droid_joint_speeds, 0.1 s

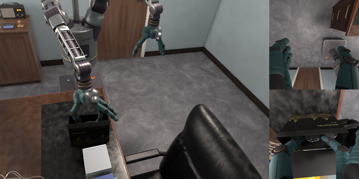R joints -7 75 4 40 -32 52 -60, 1031 -53 933, 32 1 -95, 15 99 6, 75, tips 0 -60 232, 37 164 206, 0 44 237, -37 164 206. L joints 0 18 -29 106 -12 50 70, 558 500 1094, 0 -1 -100, 0 -100 1, 202, tips 0 120 232, 37 -117 235, 0 -117 235, -37 -117 235. Torso joints 143. Camera 1884 -137 1975, -69 29 -66, 30 95 10

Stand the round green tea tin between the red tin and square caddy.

[-0.05, -0.17, 0.02, 0.01, 0.03, 0.16, -0.03, 0.59, 0.000, 0.000, 0.000, 0.000, 0.000, 0.000, 0.000, 0.000, 0.000, 0.000, 0.000, 0.000, 0.00, 0.00, 0.00, 0.01, 0.00, 0.00, 0.00, 0.00, 0.000, 0.000, 0.000, 0.000, 0.000, 0.000, 0.000, 0.000, 0.000, 0.000, 0.000, 0.000, 0.001]
